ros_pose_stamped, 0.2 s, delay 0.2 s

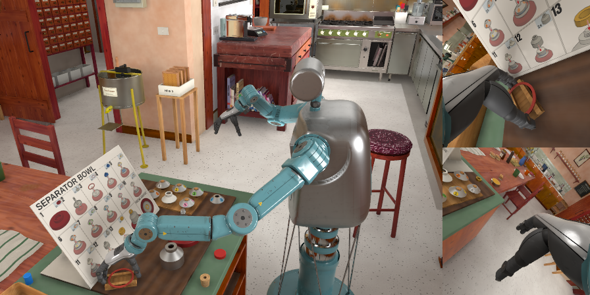R 486 -220 1011, 0 0 -100, 100 0 0, 96, tips 15 -12 123, 21 106 124, 4 106 125. L 616 585 833, 0 0 -100, -91 -41 0, 92, tips 15 7 124, 21 -100 126, 4 -100 125. Base. Camera 54 1303 1697, 26 -86 -44, -96 -29 -1
right_pose: {position: {x: 0.4864, y: -0.2195, z: 1.0108}, orientation: {x: 0.707, y: 0.707, z: 0.000, w: 0.000}}
right_gripper: {position: 0.0960}
right_thumb: {thumb_x: 0.0150, thumb_y: -0.0120, thumb_z: 0.1231}
right_index: {index_x: 0.0212, index_y: 0.1056, index_z: 0.1243}
right_middle: {middle_x: 0.0040, middle_y: 0.1063, middle_z: 0.1253}
left_pose: {position: {x: 0.6156, y: 0.5852, z: 0.8331}, orientation: {x: 0.840, y: -0.543, z: -0.001, w: 0.002}}
left_gripper: {position: 0.0916}
left_thumb: {thumb_x: 0.0150, thumb_y: 0.0066, thumb_z: 0.1242}
left_index: {index_x: 0.0207, index_y: -0.0999, index_z: 0.1256}
left_middle: {middle_x: 0.0042, middle_y: -0.1000, middle_z: 0.1253}
base: {forward: 0.0000, left: 0.0000, turn_left: 0.000}

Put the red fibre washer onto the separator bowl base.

left_pose: {position: {x: 0.6164, y: 0.5859, z: 0.8331}, orientation: {x: 0.840, y: -0.543, z: -0.001, w: 0.002}}
left_gripper: {position: 0.0750}
left_thumb: {thumb_x: 0.0151, thumb_y: -0.0010, thumb_z: 0.1243}
left_index: {index_x: 0.0206, index_y: -0.0928, index_z: 0.1257}
left_middle: {middle_x: 0.0042, middle_y: -0.0910, middle_z: 0.1253}
base: {forward: 0.0000, left: 0.0002, turn_left: 0.000}
